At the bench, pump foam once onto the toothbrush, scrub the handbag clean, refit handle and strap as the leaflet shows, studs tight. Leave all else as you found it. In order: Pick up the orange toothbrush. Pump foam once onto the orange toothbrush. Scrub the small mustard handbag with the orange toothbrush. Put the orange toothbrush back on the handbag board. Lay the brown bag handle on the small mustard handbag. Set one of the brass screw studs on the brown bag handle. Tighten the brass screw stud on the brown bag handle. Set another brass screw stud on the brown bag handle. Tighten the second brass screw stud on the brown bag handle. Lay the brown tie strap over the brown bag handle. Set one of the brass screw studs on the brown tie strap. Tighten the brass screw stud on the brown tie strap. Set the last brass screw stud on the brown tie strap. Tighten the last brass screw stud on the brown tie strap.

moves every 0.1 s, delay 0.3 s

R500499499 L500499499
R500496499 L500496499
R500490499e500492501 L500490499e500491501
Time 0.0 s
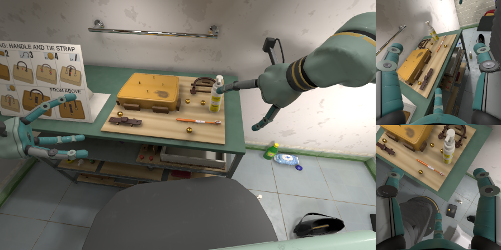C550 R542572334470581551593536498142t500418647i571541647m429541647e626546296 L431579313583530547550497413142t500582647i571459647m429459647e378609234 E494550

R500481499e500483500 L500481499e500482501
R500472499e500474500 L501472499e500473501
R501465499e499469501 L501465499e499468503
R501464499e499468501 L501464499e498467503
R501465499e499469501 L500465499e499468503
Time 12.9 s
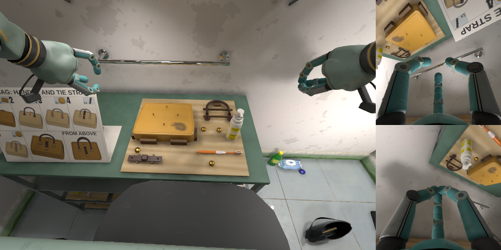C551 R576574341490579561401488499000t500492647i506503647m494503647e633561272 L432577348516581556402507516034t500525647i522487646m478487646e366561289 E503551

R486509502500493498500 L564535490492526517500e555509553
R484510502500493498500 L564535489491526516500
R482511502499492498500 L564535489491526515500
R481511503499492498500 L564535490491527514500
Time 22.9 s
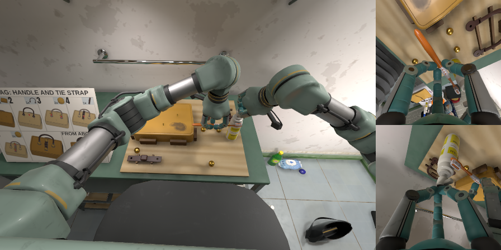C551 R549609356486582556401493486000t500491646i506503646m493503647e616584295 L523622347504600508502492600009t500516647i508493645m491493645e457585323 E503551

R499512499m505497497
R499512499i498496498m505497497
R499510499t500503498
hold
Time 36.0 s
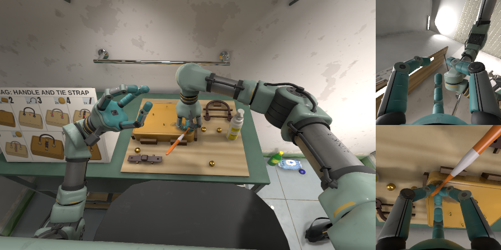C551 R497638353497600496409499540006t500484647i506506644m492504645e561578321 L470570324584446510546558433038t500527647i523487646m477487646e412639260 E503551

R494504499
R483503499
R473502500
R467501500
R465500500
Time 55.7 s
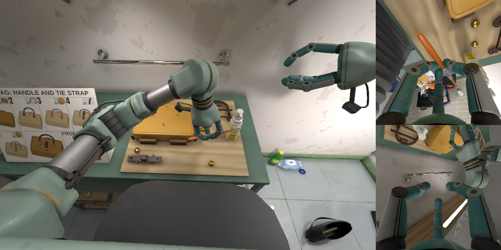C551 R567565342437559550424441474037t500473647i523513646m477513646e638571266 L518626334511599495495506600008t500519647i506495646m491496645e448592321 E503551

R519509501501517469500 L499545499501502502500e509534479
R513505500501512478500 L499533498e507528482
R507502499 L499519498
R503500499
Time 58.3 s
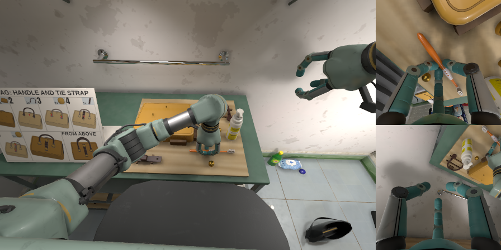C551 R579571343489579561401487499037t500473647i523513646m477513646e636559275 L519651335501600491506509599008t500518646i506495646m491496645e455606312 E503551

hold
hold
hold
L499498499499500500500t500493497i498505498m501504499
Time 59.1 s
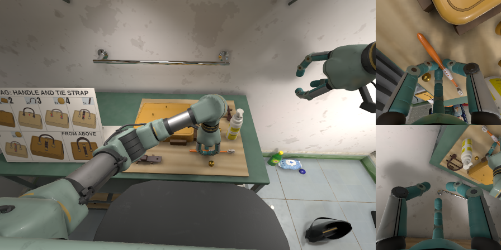C551 R579571343489579561401487499037t500473647i523513646m477513646e636559275 L519651334501600491505509599008t500519647i506495646m491495645e455606313 E503551

L499499499t500506499i509496500m492496500
Lt500507500i512494500m491495501
Lt500506500i510495500
Li506498501
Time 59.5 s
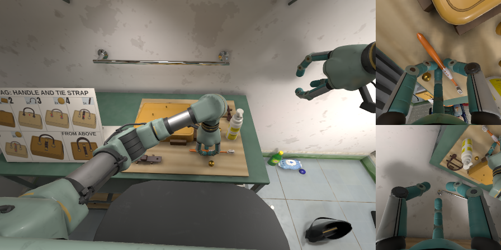C551 R579571343489579561401487499037t500473647i523513646m477513646e636559275 L519651334501600490505510599014t500521647i509493646m489494645e455606313 E503551

Lm498499501
hold
Lt500501501
hold
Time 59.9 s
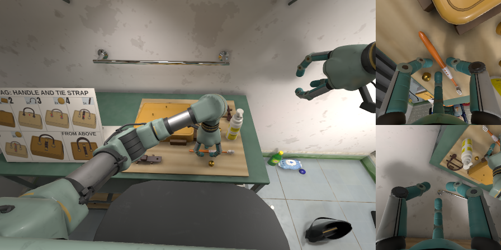C551 R579571343489579561401487499037t500473647i523513646m477513646e636559275 L519651334501600490505510599031t500527646i519489646m481489646e455606313 E503551

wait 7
L499496499
L499486499
L499474499t500501501
L499459499t500498500
L499448499t500495500
L497438499e495451526
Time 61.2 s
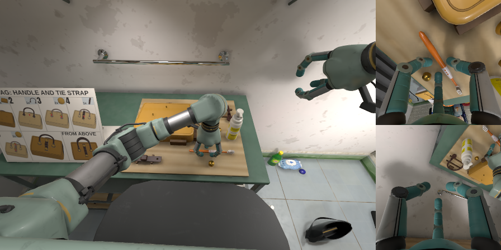C551 R579571343489579561401487499037t500473647i523513646m477513646e636559275 L519650334501600490505510599033t500527647i520489647m480489646e454605313 E503551

L493433500501497500500e490446525
L482433501504491500500e479444523
L469437503507485499500e465447519
L455446505509478498500e451453513
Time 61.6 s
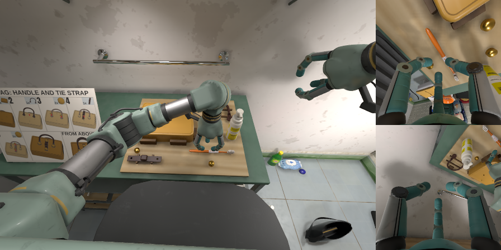C551 R579571343489579561401487499037t500473647i523513646m477513646e636560275 L519633334501600491505509599030t500523647i520489647m480489646e452589322 E503551

L445454506510473497500e441460506
L440460507511470496500e436464500
L437464507512468495500e434468494
L437466507513468494500e432473488
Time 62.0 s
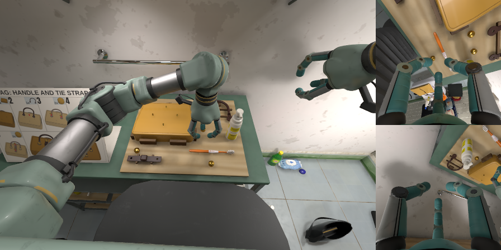C551 R579571343489579561401487499037t500473647i523513646m477513646e636559275 L511616336503600498493503600029t500523647i520489647m480489646e443577326 E503551

L436466507512468492500e434475483
L436465507512469491500e435479478
L436466507512469490500e435482473
L436466507511469489500
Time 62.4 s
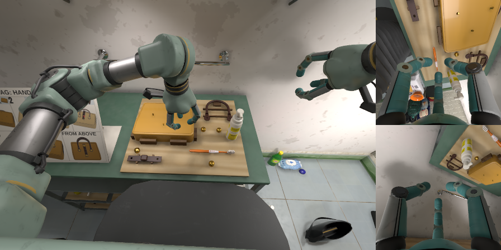C551 R577574341490579561401487501037t500473647i523513646m477513646e633562271 L488606338507599514457490590029t500523647i520489647m480489646e414566325 E503551

L436466507511469487500
L436467507511470486500
L436467507511470485500
L436466507511471484500
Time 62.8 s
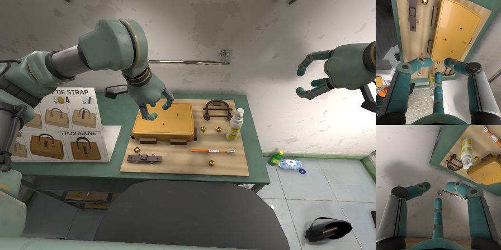C551 R577573341490579561401487501037t500473647i523513646m477513646e633562272 L468595342511595530428486568029t500523647i520489647m480489646e393560315 E503551

L437466508511472483500
L438467507510473482500e456505448
L443470507509475483500e462505451
L452475505508480485500
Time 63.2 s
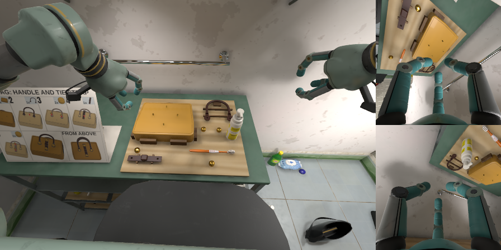C551 R577573341490579561401487501037t500473647i523513646m477513646e633562272 L448585345514588545409494540029t500523647i520489647m480489646e375558300 E503551

L464481504506485489500
L479488502
L490493501502496497500
hold
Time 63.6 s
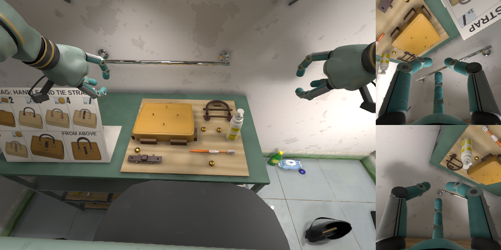C551 R577573341490579561401487501037t500473647i523513646m477513646e633562272 L433577348516581556402507517029t500523647i520489647m480489646e366559289 E503551

hold
hold
hold
hold
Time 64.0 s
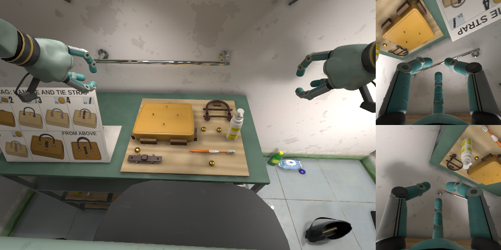C551 R577573341490579561401487501037t500473647i523513646m477513646e633562272 L427574349516579560401513510029t500523647i520489647m480489646e363559283 E503551

L501499498
hold
hold
L501499499
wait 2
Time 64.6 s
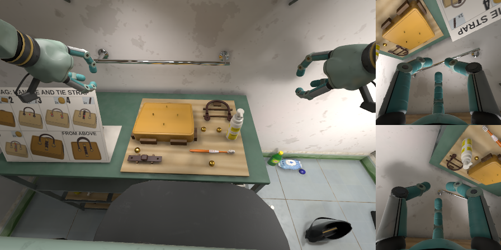C551 R577573341490579561401487501037t500473647i523513646m477513646e633562272 L427574349516579560401513510029t500523647i520489647m480489646e363559283 E503551

hold
B500499498
B502495488
B504489473
B507483456
B508477442
B510472431
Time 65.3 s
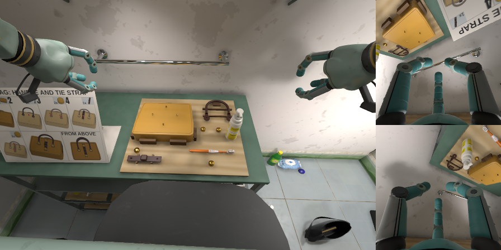C551 R578573341490579561401487501037t500473647i523513646m477513646e634562271 L428574349517578560401513511029t500523647i520489647m480489646e364559285 E503551

B510469425
L501498497500500500500 B511469423
B510470424
B510472430
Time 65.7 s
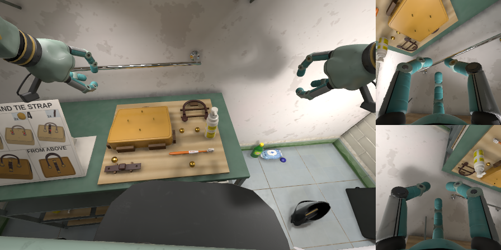C551 R588567341492579561401487503037t500473647i523513646m477513646e645556266 L439567352518579559402513513029t500523647i520489647m480489646e376552293 E503551

B508476440
B507481453
B504488469
B502494486
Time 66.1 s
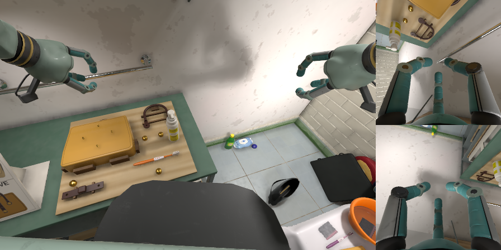C551 R588571341492579561401487504037t500473647i523513646m477513646e644559267 L439571353518579559402513514029t500523647i520489647m480489646e374556293 E503551

hold
hold
hold
hold
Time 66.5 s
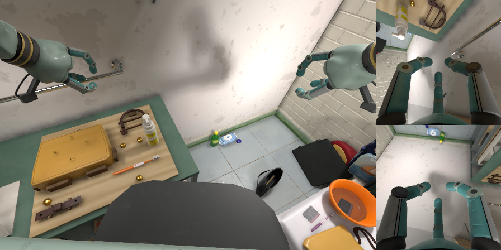C551 R579567343489579561401486499037t500473647i523513646m477513646e635556274 L429567348515579560401513509029t500523647i520489647m480489646e364552281 E503551

hold
hold
hold
hold
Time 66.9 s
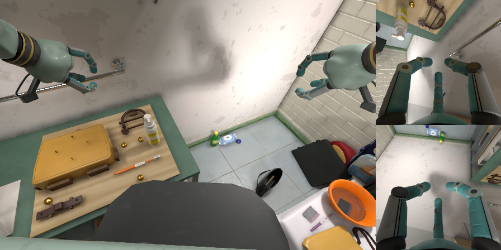C551 R579567343489579561401487499037t500473647i523513646m477513646e637556275 L430567348516579560401513509029t500523647i520489647m480489646e366552282 E503551

hold
hold
hold
hold
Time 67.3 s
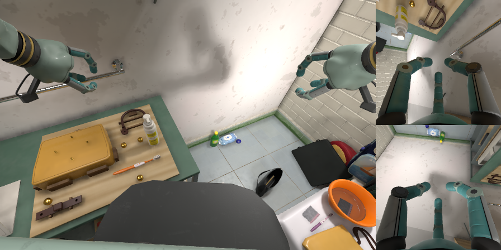C551 R579567343489579561401487499037t500473647i523513646m477513646e636556275 L429567348516579560401513509029t500523647i520489647m480489646e365552282 E503551

R500494499e499496502 L500494499e501496502
R500486499e499489502 L500486499e501489502
R500475499e499479502 L500475499e501479502
R500467498e499471503 L500467498e502472502
R500467498e499471503 L500467498e502471502
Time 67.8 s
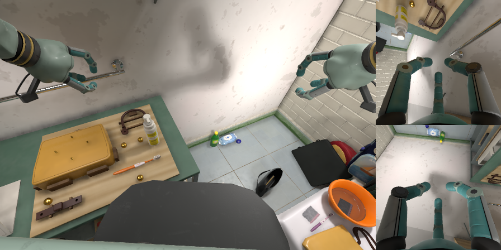C551 R579566343489579561401487499037t500473647i523513646m477513646e636555275 L429566348516579560401513509029t500523647i520489647m480489646e366551282 E503551

R500471498e498474502 L500471498e502475502
R500472499e499474502 L500472499e501474502
R500472499e499474502 L500472499e502474502
R500475499e499476501 L500475499e501475501
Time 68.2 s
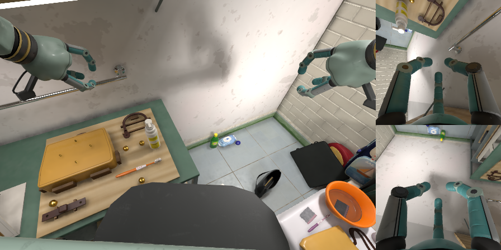C552 R582566340490579561401487501037t500473647i523513646m477513646e638557271 L432567348517579560401513511029t500523647i520489647m480489646e367554283 E503551

Re500483500 L500483499e501482499
hold
hold
hold
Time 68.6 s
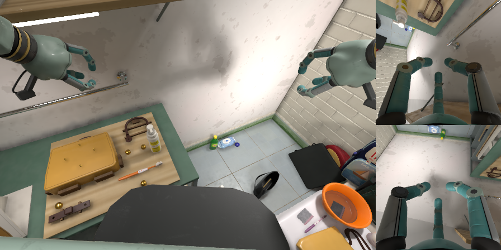C551 R580565342489579561401487500037t500473647i523513646m477513646e637554273 L430565348516579560401513509029t500523647i520489647m480489646e366551283 E503551

hold
hold
hold
E507500
E529501
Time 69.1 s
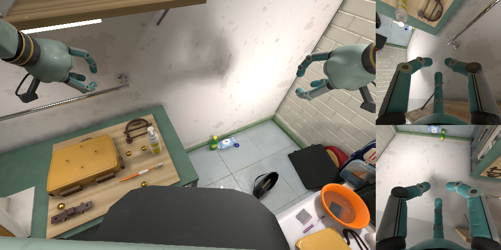C552 R578569339490579561401487501037t500473647i523513646m477513646e634558269 L429570347517579559401513511029t500523647i520489647m480489646e363555282 E503551

R500498499 E562503
E596504
E619505
R499498499 E622505
E606505
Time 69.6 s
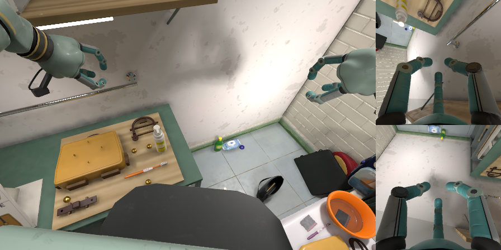C551 R586568338492579561401487504037t500473647i523513646m477513646e640556267 L437568351519579559402513514029t500523647i520489647m480489646e370553289 E507551

E572503
hold
hold
hold
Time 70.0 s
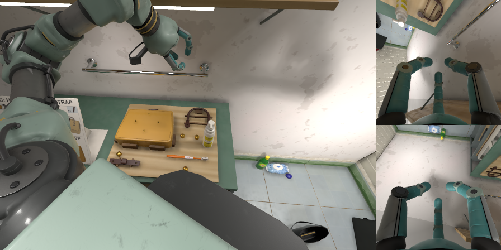C553 R623567288520579558413487548037t500473647i523513646m477513646e639556200 L495568366543579544418513556029t500523647i520489647m480489646e407553340 E534553

hold
hold
hold
L508503504497493500500t500502500i502499500m498499500
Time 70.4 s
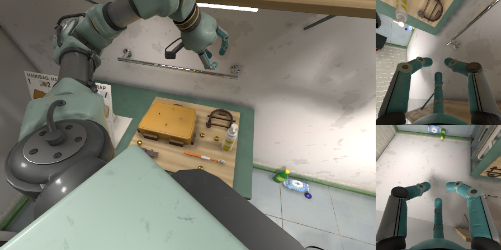C553 R629567268531579553424487563037t500473647i523513646m477513646e629556178 L519568368551579535430513571029t500523647i520489647m480489646e427553359 E542553

L517509509493486501500t500511500i509495500m491495500
L529522511490480501500t500519500i516490500m484490500
L537534510489477501500t500524500i522487500m479487500
L540546508490476501500t500526500i524486500m476486500
L540553506491476501500t500526500i525486500m475486500
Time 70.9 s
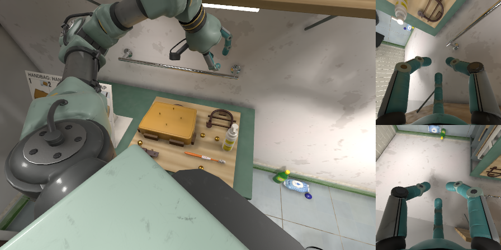C553 R629567267531579553424487564037t500473647i523513646m477513646e629556178 L523570370546581536423516562047t500533647i527485647m473485647e434553361 E542553

L534557507492477501500t500525499i525486499m475486499
L528560509493479501500t500526499i523487499m477487499
L521562513495481501500t500516499e530536498
L515564516496482500500t500508500e523539495
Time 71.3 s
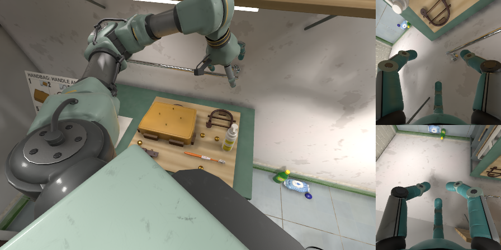C553 R629567267531579553424487564037t500473647i523513646m477513646e628556178 L535586373535586537410521538113t500565647i556468647m444468647e449558364 E542553

L510565518497484500500t500502500e518542492
L506565520497485500500
L503565521497486500500
L502565521498487500500
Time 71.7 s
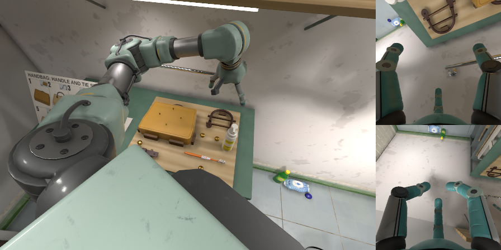C553 R629567267531579553424487564037t500473647i523513646m477513646e628556178 L541604377527588539404521520142t500581647i571459646m429459646e456566364 E542553

L501565521498487500500
L501565521498487500500
L501563521498487500500
L502560520499487500500
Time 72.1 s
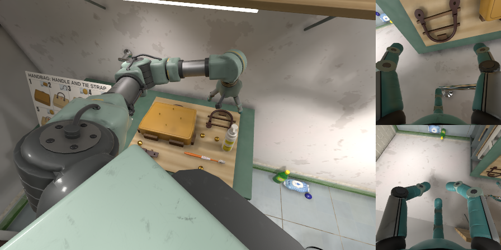C553 R633569264530579554423487563037t500473647i523513646m477513646e633558174 L545630380520590540402521501142t500582647i571459646m429459646e463582355 E542553

L504550517499488499500
L505538514500488499500
L504522509
L502510504500495500500
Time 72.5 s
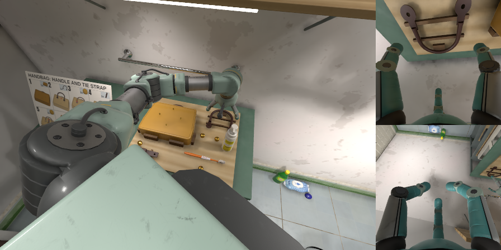C553 R633569264530579554423487563037t500473647i523513646m477513646e633557174 L545649387514591540403521486142t500582647i571459646m429459646e468591351 E542553

L500502501
hold
hold
hold
